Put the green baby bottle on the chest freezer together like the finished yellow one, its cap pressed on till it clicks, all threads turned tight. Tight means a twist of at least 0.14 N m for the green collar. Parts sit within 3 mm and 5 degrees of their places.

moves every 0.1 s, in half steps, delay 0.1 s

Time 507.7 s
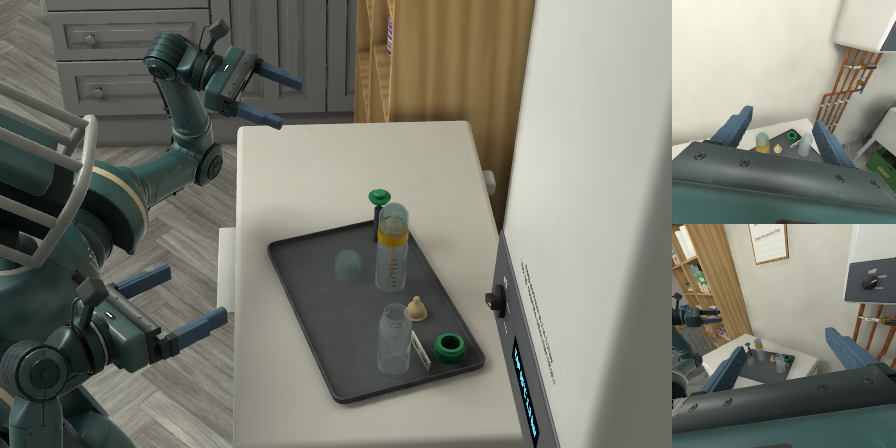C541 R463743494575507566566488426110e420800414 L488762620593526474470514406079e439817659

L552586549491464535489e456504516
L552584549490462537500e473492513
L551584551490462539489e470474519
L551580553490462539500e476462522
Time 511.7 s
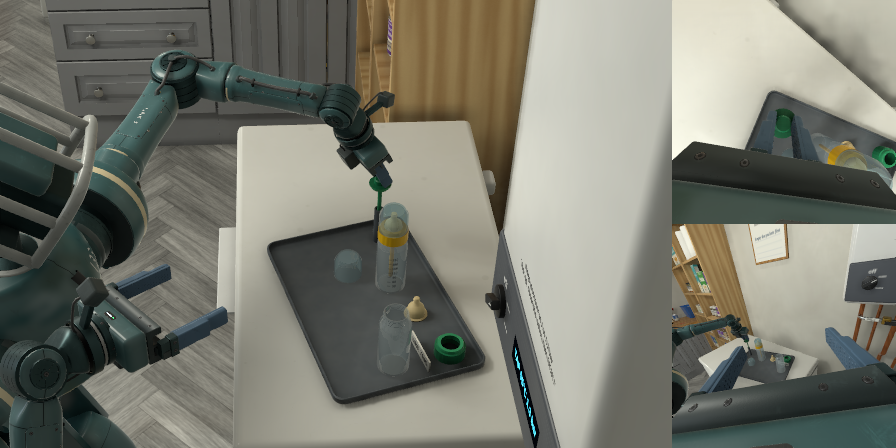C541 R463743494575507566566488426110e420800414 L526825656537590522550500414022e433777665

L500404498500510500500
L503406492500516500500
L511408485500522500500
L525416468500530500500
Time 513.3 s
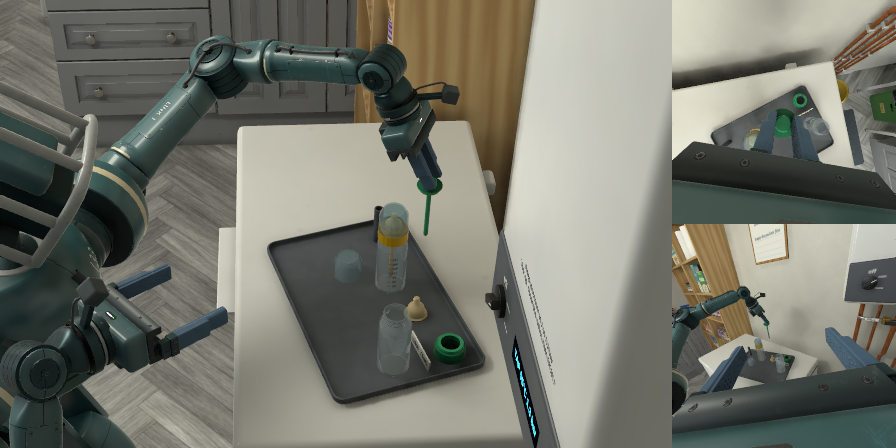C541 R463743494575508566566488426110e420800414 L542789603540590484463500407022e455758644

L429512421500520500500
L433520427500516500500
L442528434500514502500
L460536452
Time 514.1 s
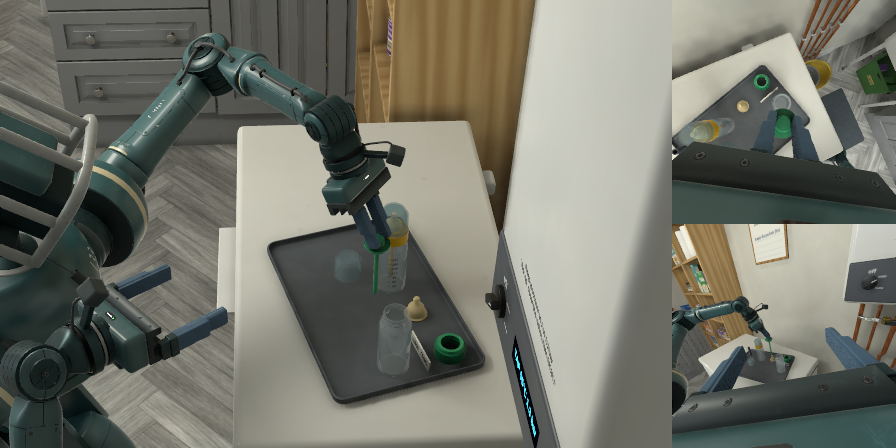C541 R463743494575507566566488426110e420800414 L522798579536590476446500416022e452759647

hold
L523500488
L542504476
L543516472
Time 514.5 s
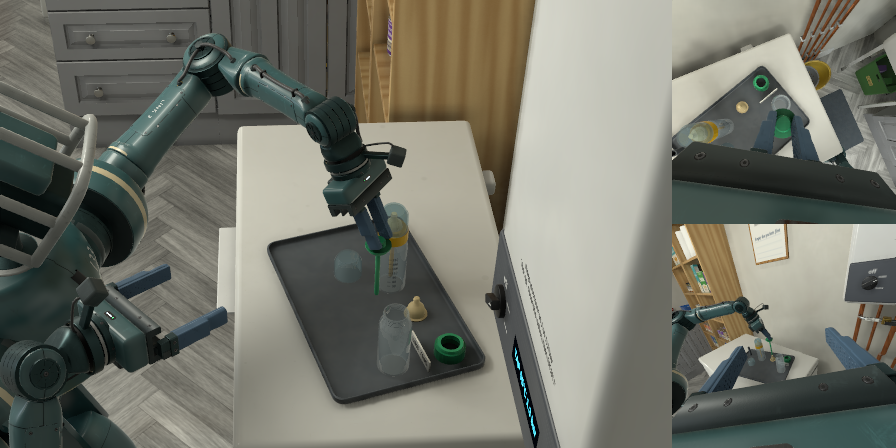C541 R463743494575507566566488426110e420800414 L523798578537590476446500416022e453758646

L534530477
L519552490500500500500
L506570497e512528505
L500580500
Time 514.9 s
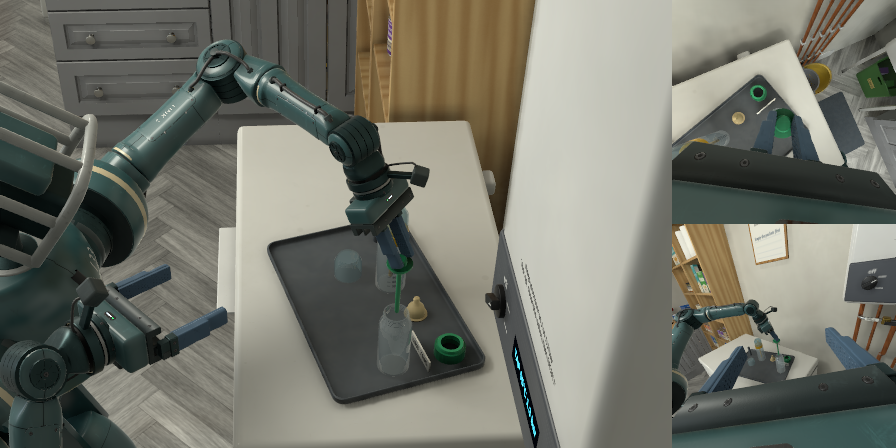C541 R463743494575507566566488426110e420800414 L531805573536590477446500416022e459758640

L500580500
L500572500
L500558500e504502496
L498542502e503496494
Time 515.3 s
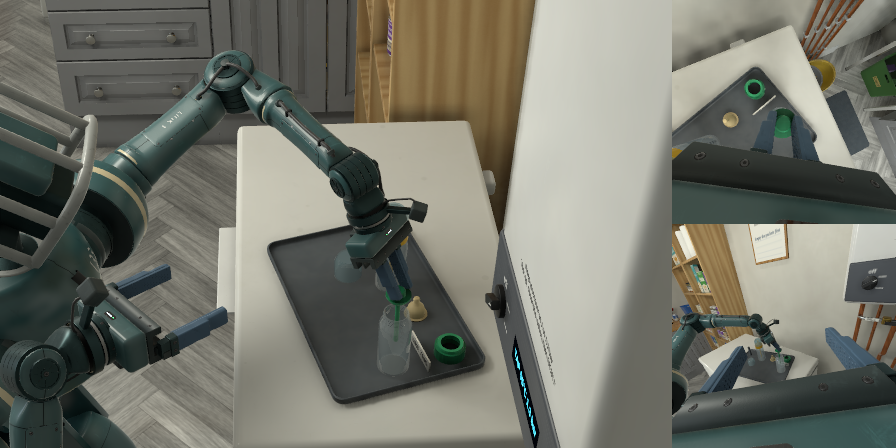C541 R463743494575507566566488426110e420800414 L531820573536590476446500416022e461764642

L500526500
L500520500
L500518500
L500510500
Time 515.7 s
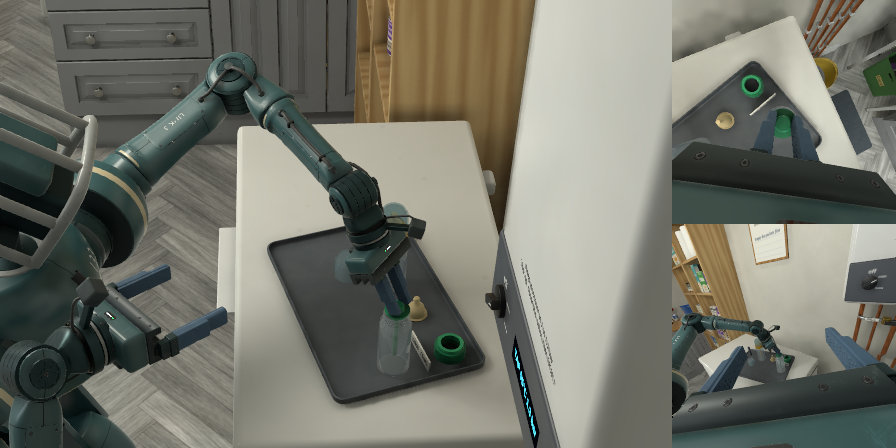C541 R463743494575507566566488426110e420800414 L531829573536590476446500416022e462764641

hold
L500504502
hold
L500504500502502500512
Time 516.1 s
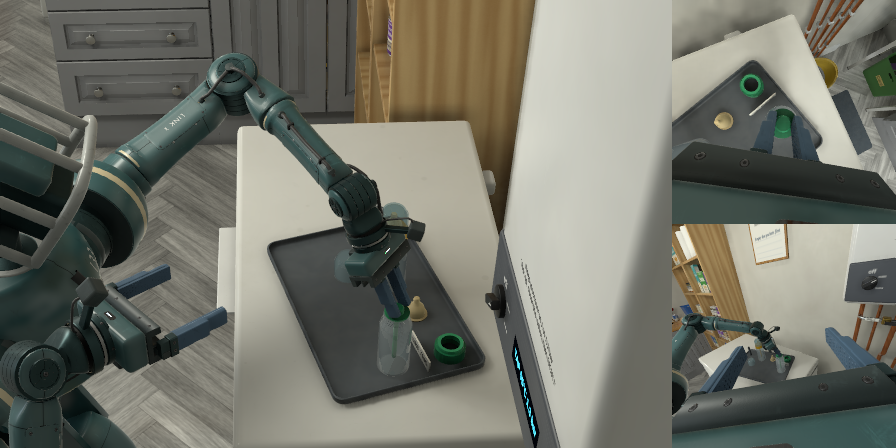C541 R463743494575507566566488426110e420800414 L531830573536590476446500416022e462764641

L500502500
L502498500
L500496500
hold
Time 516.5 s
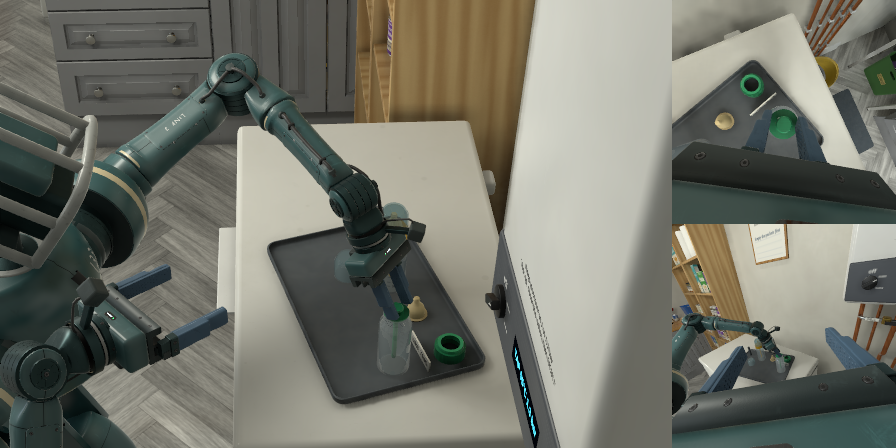C541 R463743494575507566566488426110e420800414 L531830573536590477445500416034e462764641

hold
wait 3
L491480507500498500500
L480462516500496500500
L471464531498492500500
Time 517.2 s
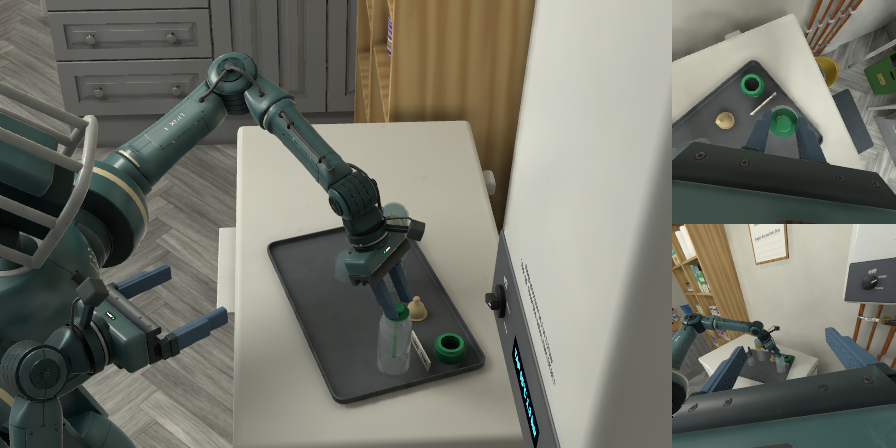C541 R463743494575507566566488426110e420800414 L530828574536590477445500416034e461764642

L464482545498488500505
L458508560500484500500
L453526570500482500503
L453534574500480500500
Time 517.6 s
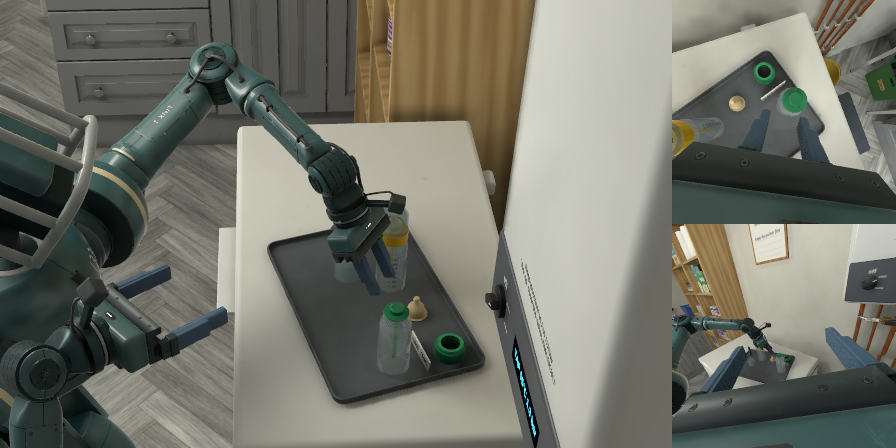C541 R463743494575507566566488426110e420800414 L522824583539590479453500412039e452765651

L453536574500480500503
L451536576500480500500
L451536576500480500500
L453534572500482500500
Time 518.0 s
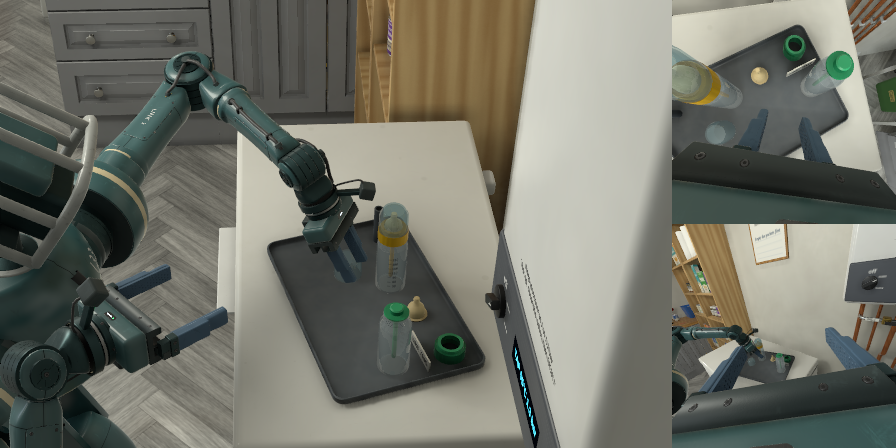C541 R463743494575507566566488426110e420800414 L512831600542590485467500406044e438779663

L457532566500484500504
L467526551500488500500e443580511
L476518536500492500500e457548504
L488510521e480520500
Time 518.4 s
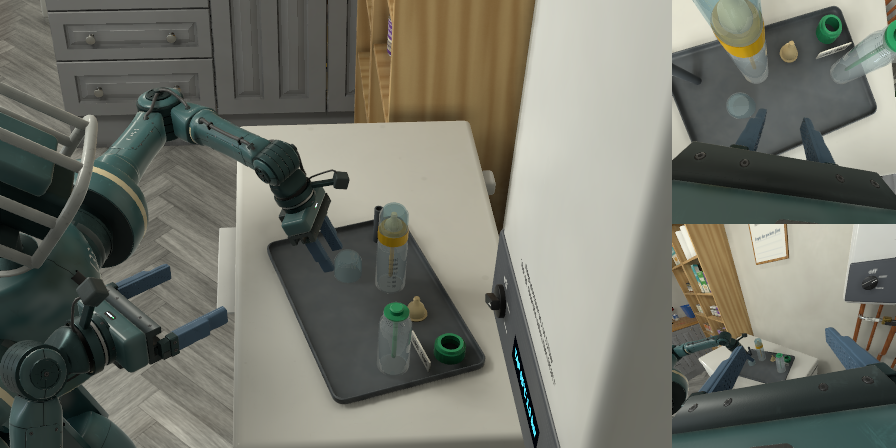C541 R463743494575507566566488426110e420800414 L503838613544589489478499402048e423801669

Le496506500
hold
hold
hold
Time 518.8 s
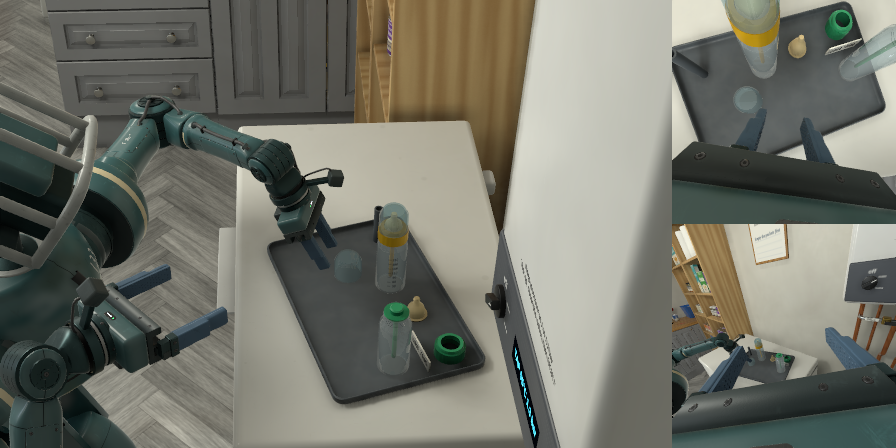C541 R463743494575507566566488426110e420800414 L501839616544589490480499402048e420804669

Le500514498
Le503526494
Le505530492
L498500502e505536490
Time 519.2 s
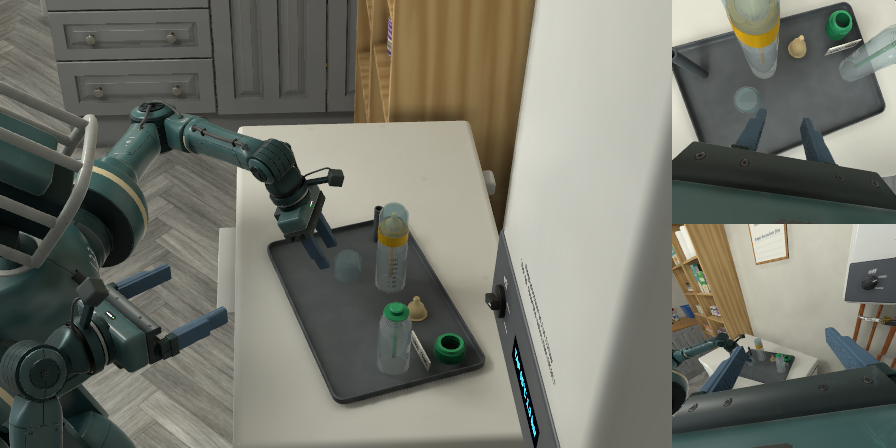C541 R463743494575507566566488426110e420800414 L501839616544589490479499402048e421807668

Le503544488
Le508546485
Le510550481
Le512552477
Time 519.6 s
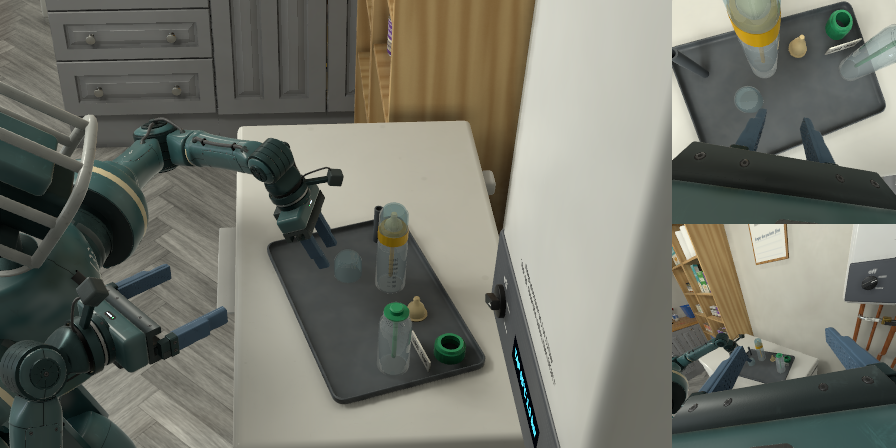C541 R463743494575507566566488426110e420800414 L501839616544589490479499402048e422816666

Le515554473
Le510534481
hold
hold
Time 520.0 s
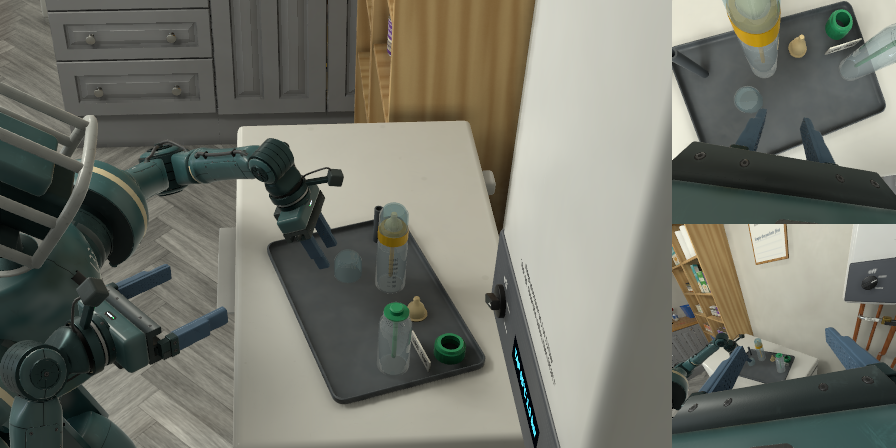C541 R463743494575508566566488426110e420800414 L501839616544589490479499402048e424826661

hold
L523508486500486500496e528482501
L546514476500470500492e554468499
L557518475502460502500e572480485
L558518477500454502500e580512461
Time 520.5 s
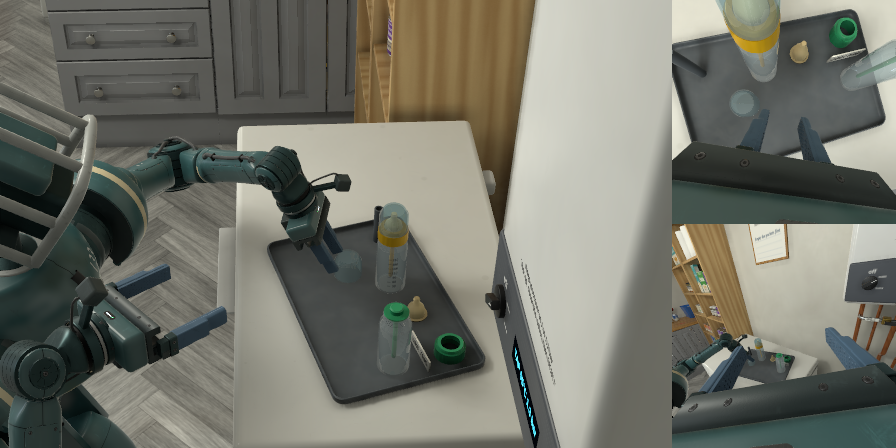C541 R463743494575507566566488426110e420800414 L506841613545589495490499401040e430822661

L562518478500448500500e582536440
L567520476500446500505e584542424
L575522475500450500500
L581524478500460500506
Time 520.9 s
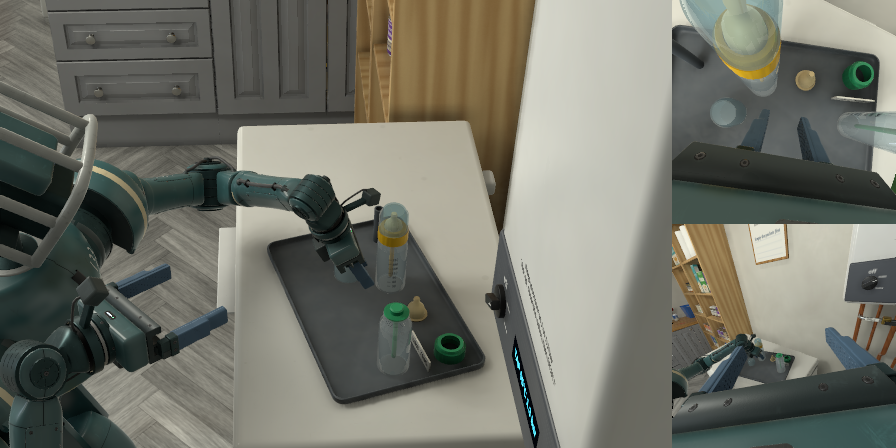C541 R463743494575508566566488426110e420800414 L518844609543590510522500403040e448828649

L574520483500474500500
L557514487
L533508493
L512504499
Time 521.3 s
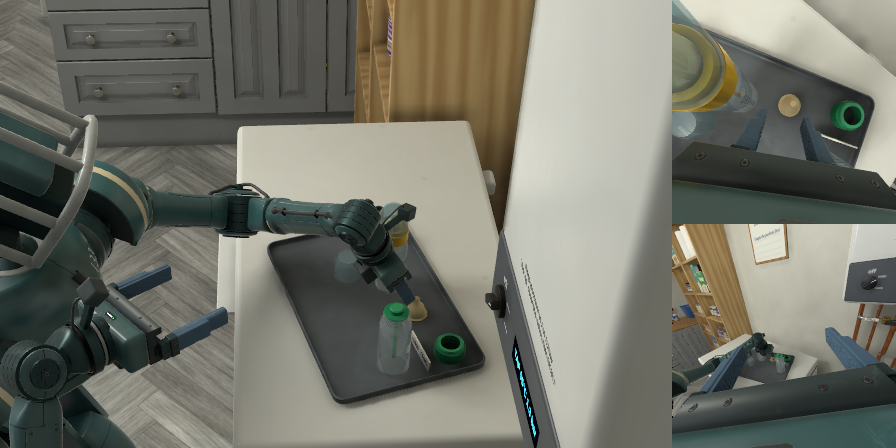C541 R463743494575508566566488426110e420800414 L535849604538590520547500412048e460830635

hold
hold
L510520501
L520538504
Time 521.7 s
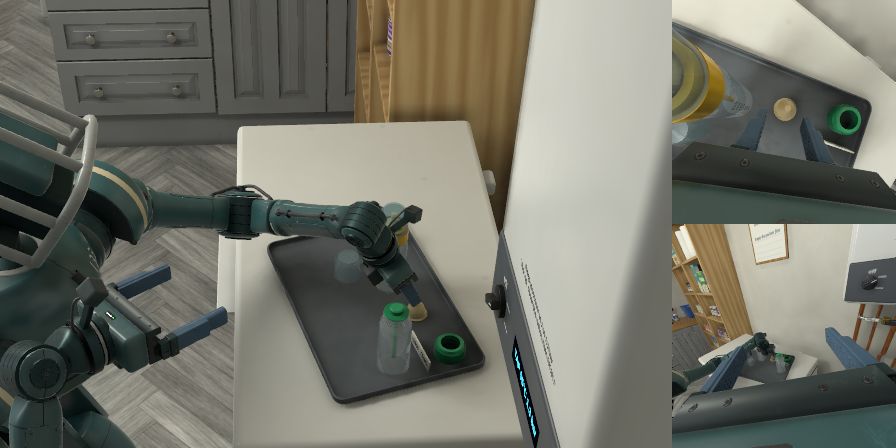C541 R463743494575507566566488426110e420800414 L537850604538590520546500411048e461830634

L522546506
L517542508
L513534507
L510524505
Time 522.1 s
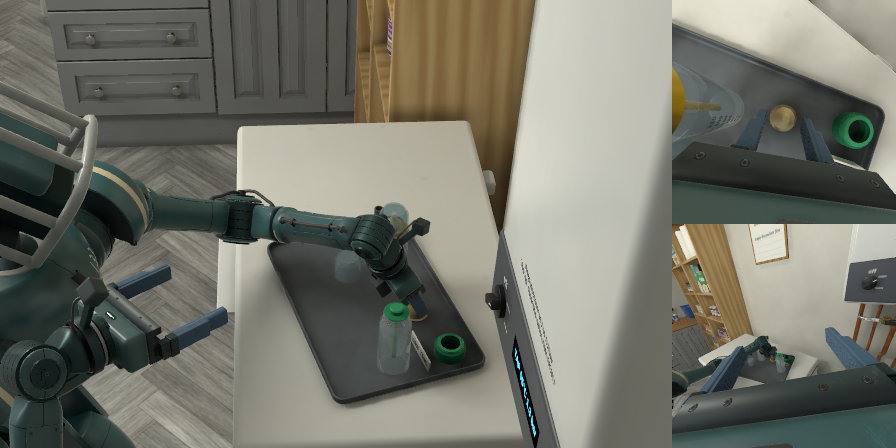C541 R463743494575507566566488426110e420800414 L541859605538590520546500411048e460832633

L506512503
hold
L500500500
L500500500500500500479
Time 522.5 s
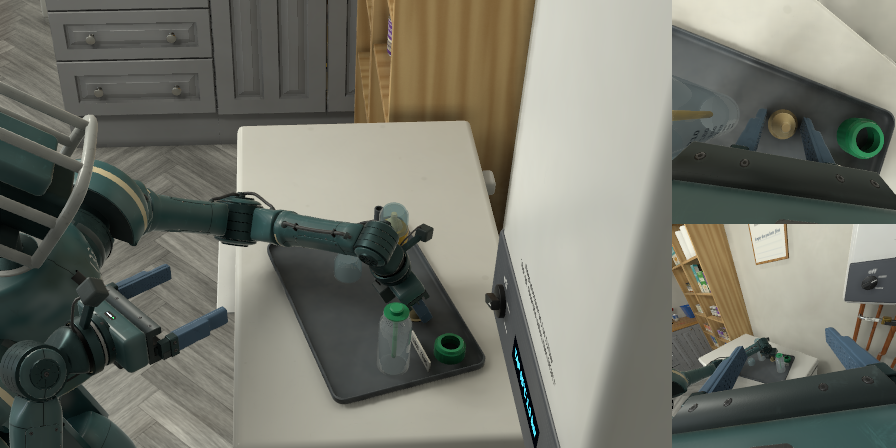C541 R463743494575507566566488426110e420800414 L542862606538590520546500411048e460833633

hold
hold
hold
hold
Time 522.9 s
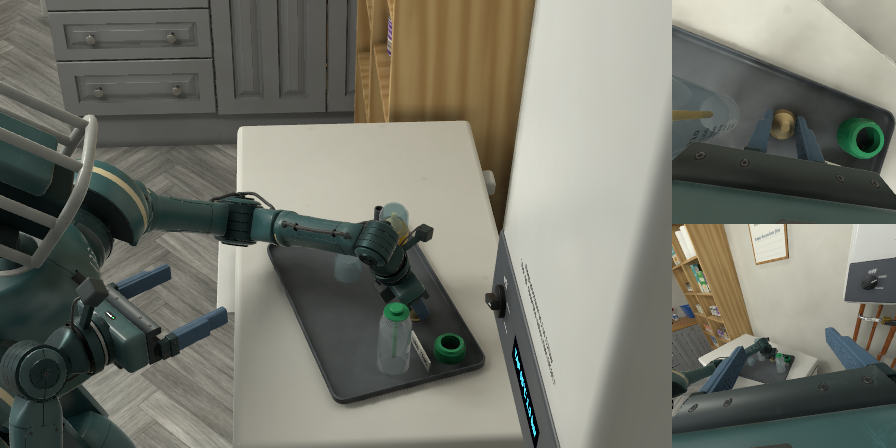C541 R463743494575507566566488426110e420800414 L542862606538590520546500411031e460833633

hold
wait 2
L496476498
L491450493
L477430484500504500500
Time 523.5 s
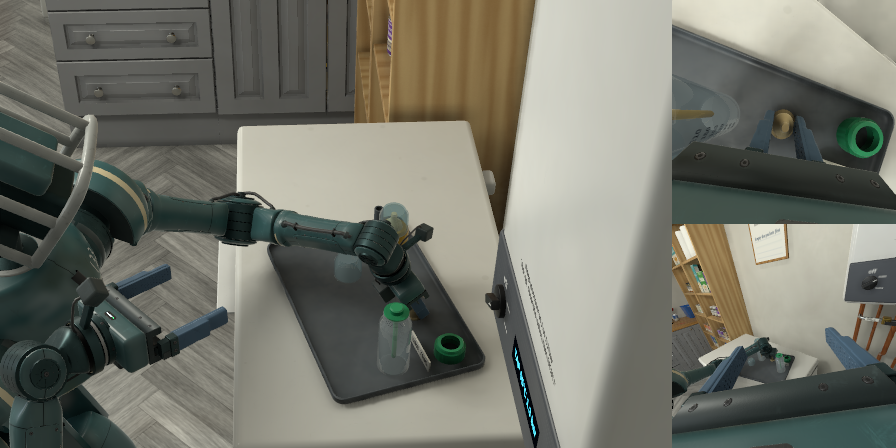C541 R463743494575507566566488426110e420800414 L542860605538590520546500411028e460832633

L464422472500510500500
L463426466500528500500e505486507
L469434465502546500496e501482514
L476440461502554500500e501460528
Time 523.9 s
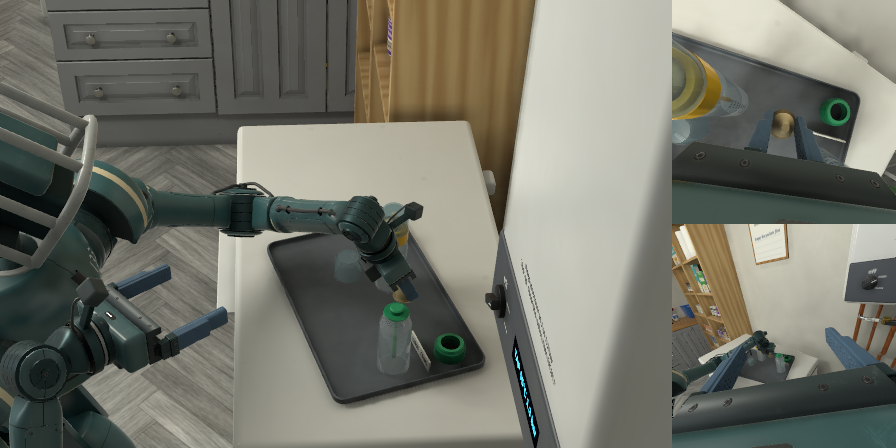C541 R463743494575507566566488426110e420800414 L536844600541590516536500407030e462829635

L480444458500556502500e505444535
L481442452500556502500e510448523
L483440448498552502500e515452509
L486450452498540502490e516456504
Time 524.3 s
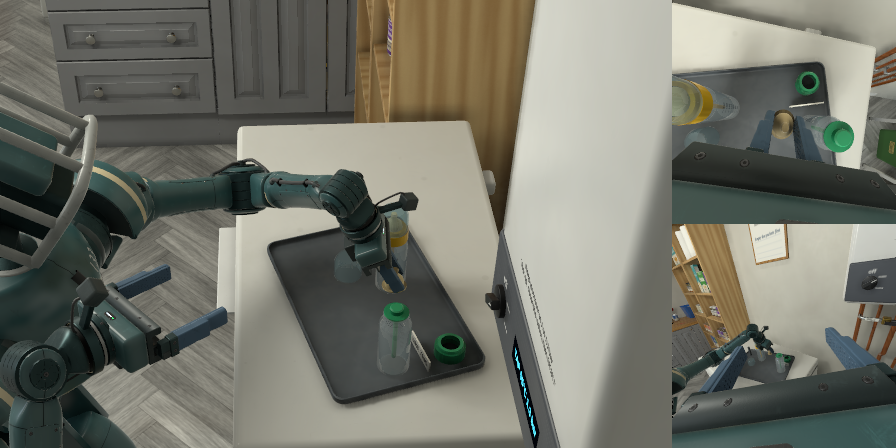C541 R463743494575507566566488426110e420800414 L531831591544590499496501400027e463819640

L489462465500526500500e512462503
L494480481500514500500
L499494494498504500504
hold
